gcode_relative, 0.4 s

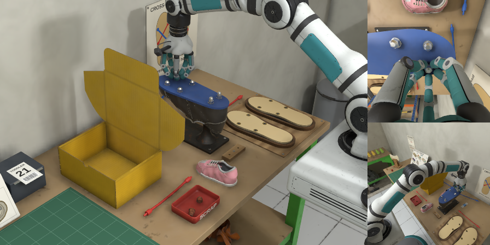R 759 -60 1011, 0 0 -100, 58 -81 0, 22, tips 0 -18 146, 18 -6 147, 11 16 147, -12 16 147, -18 -6 147. Base. Camera -311 1224 1906, 52 -65 -55, -77 -64 3

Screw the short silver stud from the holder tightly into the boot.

G91 G1 X-0.2 Y-0.2 Z0.0 A0.0 B0.0 C45.2 S21.7
